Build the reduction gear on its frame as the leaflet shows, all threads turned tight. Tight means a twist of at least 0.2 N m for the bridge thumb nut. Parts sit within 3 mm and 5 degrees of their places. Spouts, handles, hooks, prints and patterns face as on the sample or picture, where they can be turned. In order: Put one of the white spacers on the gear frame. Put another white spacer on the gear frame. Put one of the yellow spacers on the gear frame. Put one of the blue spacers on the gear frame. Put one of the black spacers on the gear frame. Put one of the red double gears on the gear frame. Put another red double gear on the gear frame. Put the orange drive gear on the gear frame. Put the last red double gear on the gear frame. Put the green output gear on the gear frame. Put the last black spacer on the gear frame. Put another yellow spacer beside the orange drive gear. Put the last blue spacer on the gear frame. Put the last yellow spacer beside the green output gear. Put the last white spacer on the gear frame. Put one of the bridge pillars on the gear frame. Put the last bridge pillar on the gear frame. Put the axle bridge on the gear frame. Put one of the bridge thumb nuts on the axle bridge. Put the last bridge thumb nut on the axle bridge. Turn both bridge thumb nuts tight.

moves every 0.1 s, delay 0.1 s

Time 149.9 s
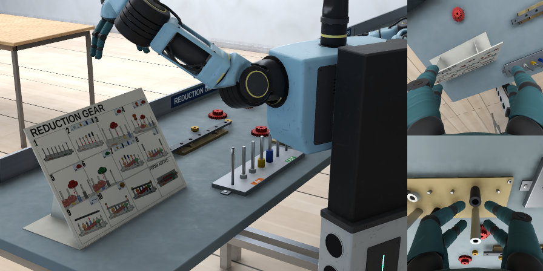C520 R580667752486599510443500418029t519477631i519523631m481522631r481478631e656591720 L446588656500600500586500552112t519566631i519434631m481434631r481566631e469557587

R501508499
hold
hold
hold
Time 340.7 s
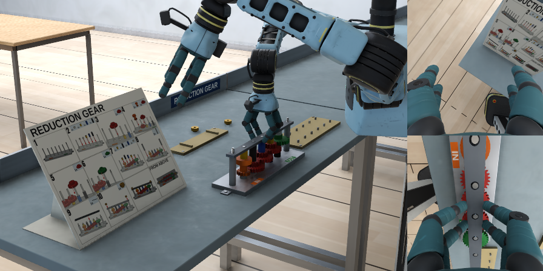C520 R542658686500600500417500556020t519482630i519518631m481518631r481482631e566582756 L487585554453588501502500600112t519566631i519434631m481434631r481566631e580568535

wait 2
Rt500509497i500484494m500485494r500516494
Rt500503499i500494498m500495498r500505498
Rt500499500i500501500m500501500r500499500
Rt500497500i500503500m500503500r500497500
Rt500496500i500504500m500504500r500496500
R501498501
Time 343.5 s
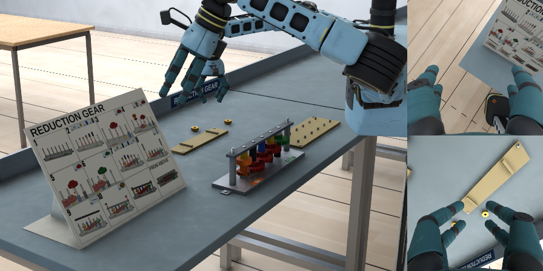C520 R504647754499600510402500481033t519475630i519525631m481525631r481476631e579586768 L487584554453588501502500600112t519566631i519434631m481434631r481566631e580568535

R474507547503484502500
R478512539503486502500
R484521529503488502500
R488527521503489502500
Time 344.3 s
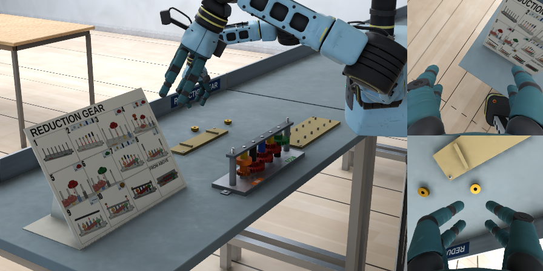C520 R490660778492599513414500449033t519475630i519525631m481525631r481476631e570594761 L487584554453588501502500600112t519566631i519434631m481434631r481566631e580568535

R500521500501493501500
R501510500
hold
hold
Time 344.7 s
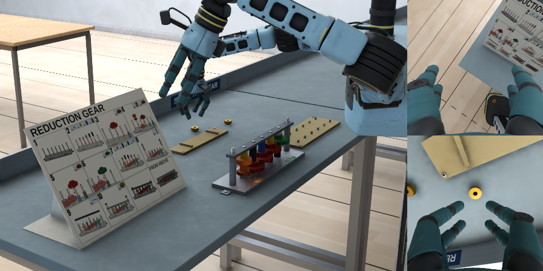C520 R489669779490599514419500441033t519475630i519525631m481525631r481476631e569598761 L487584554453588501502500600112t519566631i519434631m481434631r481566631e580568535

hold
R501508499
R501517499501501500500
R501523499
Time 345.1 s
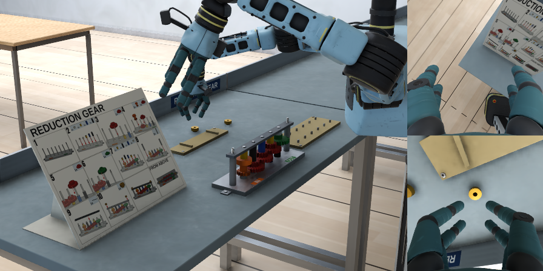C520 R489671778490599514419500441033t519475630i519525631m481525631r481476631e569598761 L487584554453588501502500600112t519566631i519434631m481434631r481566631e580568535

R501522500
R501519499500500501500e494507494
R501514500
hold
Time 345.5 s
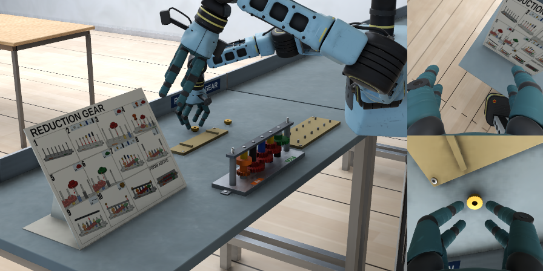C520 R489679778490598514418500442033t519475630i519525631m481525631r481476631e567602759 L487584554453588501502500600112t519566631i519434631m481434631r481566631e580568535

R502503500
hold
hold
R501499500
Rt500505500i500495500m500495500r500505500
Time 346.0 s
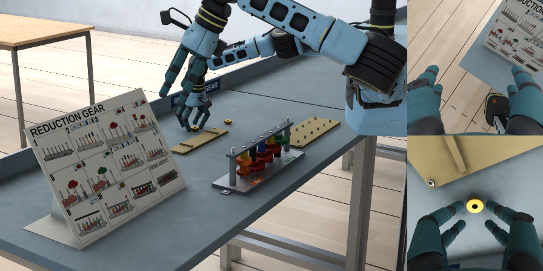C520 R489680778489598514419500442033t519475630i519525631m481525631r481476631e567602758 L487584554453588501502500600112t519566631i519434631m481434631r481566631e580568535

R501500500t500501501i500498500m500498500r500502500
Rt500505499i500491498m500491498r500509498
Rt500504500i500496500m500496500r500504500
R501500500i500496500
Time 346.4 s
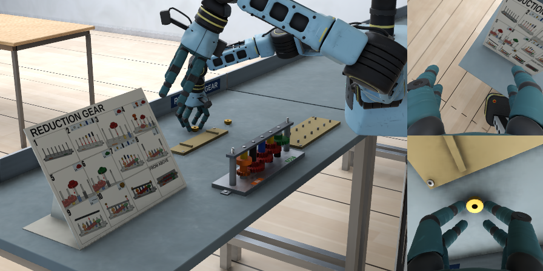C520 R489680778490598514418500442025t519479630i519520630m481520630r481481630e567602758 L487584554453588501502500600112t519566631i519434631m481434631r481566631e580568535

Rt500503501i500497501m500498501r500502501
Rt500499500i500501500r500501500
Rt500505498i500492497m500492497r500508497
Rt500511496i500483494m500485494r500515494
Rt500514494i500478491m500481491r500520491
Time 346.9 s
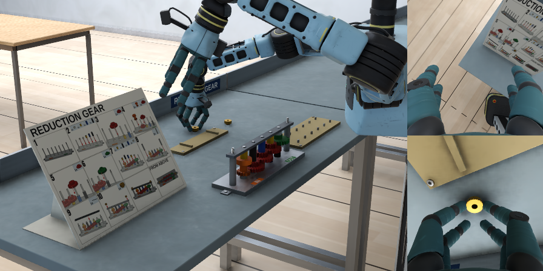C520 R489680778490598514418500442020t519481630i519518630m481514630r481486629e567603758 L487584554453588501502500600112t519566631i519434631m481434631r481566631e580568535

R502497499t500513495r500514493
R502488499500499500500t500515495i500479491m500490496r500510496
R502477496500497500500i500478491
R504471487500495500500
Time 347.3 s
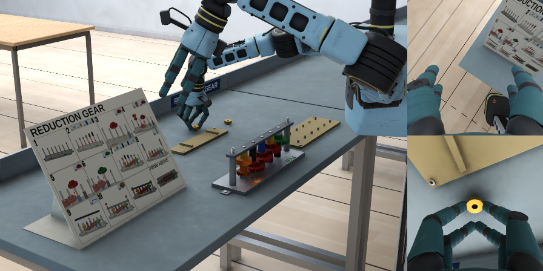C520 R489678778489598514419500441018t519482630i519517630m481506627r481494626e567602758 L487584554453588501502500600112t519566631i519434631m481434631r481566631e580568535

R507471476500493500500
R510475461500491500500
R512478450500490500500
R513482442500489500500e506485505
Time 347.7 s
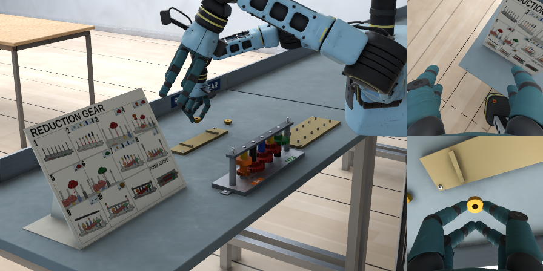C520 R491669768488598514425500434018t519483630i519517631m481506627r481494627e572596763 L487584555453588501502500600112t519566631i519434631m481434631r481566631e580568535

R513484440499488499500e502487501
R514485439499488499500e499487498
R514485439499488499500
R514485439499488499500
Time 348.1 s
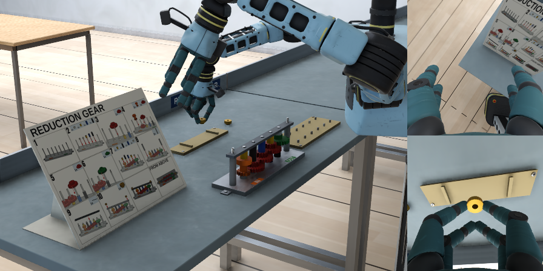C520 R495663747486598512435500424018t519483630i519517631m481506627r481494627e574591765 L487584554453588501502500600112t519566631i519434631m481434631r481566631e580568535

R514485439499488499500
R514486438499488500500
R514486438500489500500e485492485
R514486438500488500500e484488482
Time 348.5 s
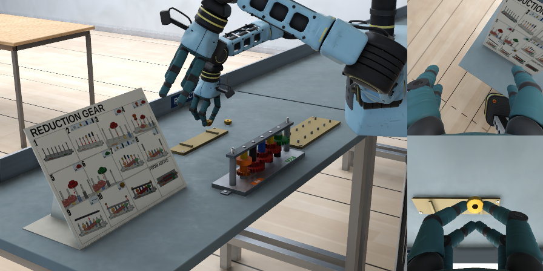C520 R500658725484598510446500416018t519483630i519517631m481506627r481494627e572588762 L487584554453588501502500600112t519566631i519434631m481434631r481566631e580568535

R514485439500488499500
R514485440499488499500
R514485440499489499500
R514485440499489500500t500513495i500477489m500490495
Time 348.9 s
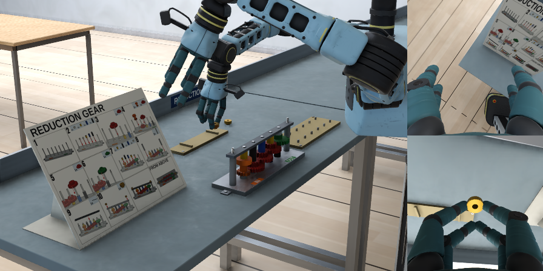C520 R504652703484598508459501409018t519483630i519517631m481506627r481494627e566584755 L487584554453588501502500600112t519566631i519434631m481434631r481566631e580568535

R514486440499488500500e481490469
R515486440499488500500e482490467
R515485440499488500500
R515485441499488500500
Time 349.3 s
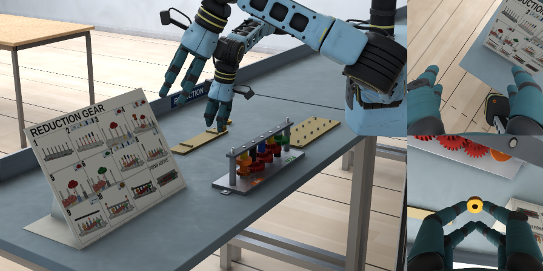C520 R509647682483598505472500404018t519483630i519517631m481506627r481494627e559581745 L487584554453588501502500600112t519566631i519434631m481434631r481566631e580568535

R514487443499489500500
R513492447500490500500
R512498453499491500500
R509507465499492500500e492503472
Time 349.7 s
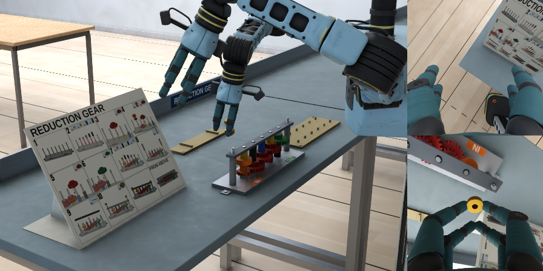C520 R514644661483598503485501401018t519483630i519517631m481506627r481494627e553579731 L487584554453588501502500600112t519566631i519434631m481434631r481566631e580568535

R506513478499494500500
R504512490500496500500
R502507497
hold
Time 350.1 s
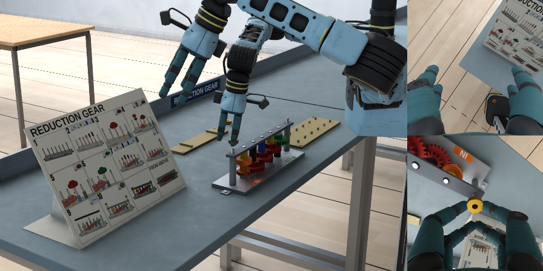C520 R515647653483598502492501400018t519483630i519517631m481506627r481494627e551581724 L487584554453588501502500600112t519566631i519434631m481434631r481566631e580568535

hold
hold
R501500502498500500500
R500502503498500499500
R500505503
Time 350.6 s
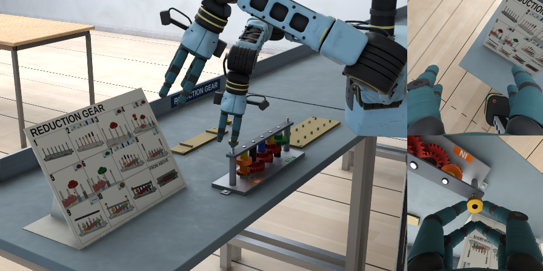C520 R515648653483598501493500400018t519483630i519517631m481506627r481494627e551581723 L487584554453588501502500600112t519566631i519434631m481434631r481566631e580568535

R500508502
R500510501
R501510500
R501507501
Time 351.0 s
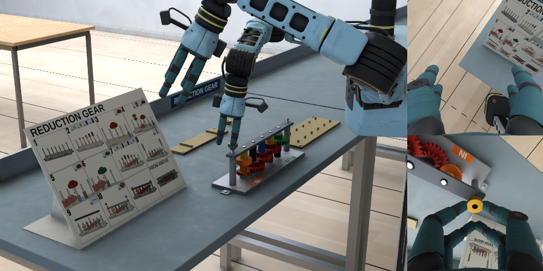C520 R515651653484599500493499400018t519483630i519517631m481506627r481494627e551583724 L487584554453588501502500600112t519566631i519434631m481434631r481566631e580568535

R502503501
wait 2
R501499501t500510497i500482493m500493497r500507497
Rt500503499i500494498m500498499r500502499
Rt500499500i500501500m500501500r500499500
R501499501t500497500i500503500m500503500r500497500
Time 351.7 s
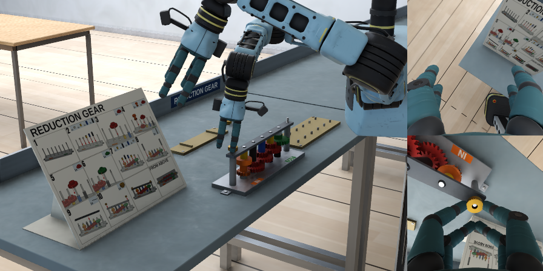C520 R515652653484599500493499400020t519481631i519518631m481507627r481493627e551584724 L487584554453588501502500600112t519566631i519434631m481434631r481566631e580568535

Rt500495500i500505500m500505500r500495500
R501497501t500492500i500507500m500513502r500487502
R501488501t500495500i500505500m500514503r500486503
R501478502500499500500t500499500m500512503r500488503
R502473510500498500500r500492502
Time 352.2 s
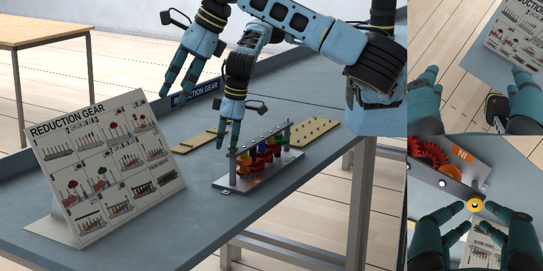C520 R515651653484599500493499400034t519474631i519524631m481517629r481483629e551583724 L487584554453588501502500600112t519566631i519434631m481434631r481566631e580568535

R502476520500497499500m500504501
R502484531500496499500e509492527
R502491539500495499500m500502500e511496532
R502496544500494499500r500499500e514498536
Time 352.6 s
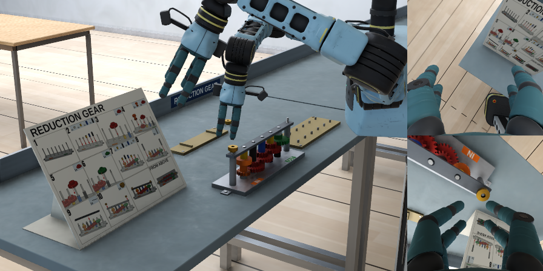C520 R515643659484599499496499400033t519475631i519525631m481524631r481476631e553580730 L487584554453588501502500600112t519566631i519434631m481434631r481566631e580568535

R502499547500494498500e516502537
R502500553500493498500e520503540
R502501559501493498500
R503501564501492498500
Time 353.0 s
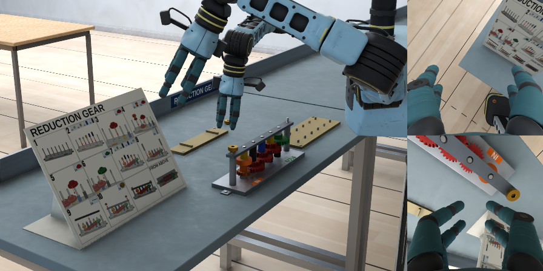C520 R515642675486599498504498400033t519475631i519525631m481525631r481475631e559580744 L487584554453588501502500600112t519566631i519434631m481434631r481566631e580568535

R503502566501492498500
R503501566501492498500
R503501566501492497500e534505533
R503502565501492497500
